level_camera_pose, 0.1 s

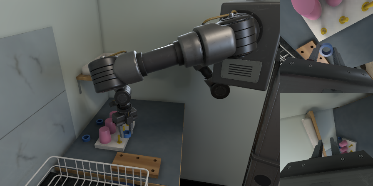R 89 359 1165, -84 50 20, 49 87 -11, 25. L -86 596 786, 0 100 0, 82 0 57, 41. Base. Camera 1531, -1 44 90, 100 3 0
R522590541416550520549587489025 L479649447500600500582500557041 B500500500

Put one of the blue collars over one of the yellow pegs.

L471648451500600500582500557036
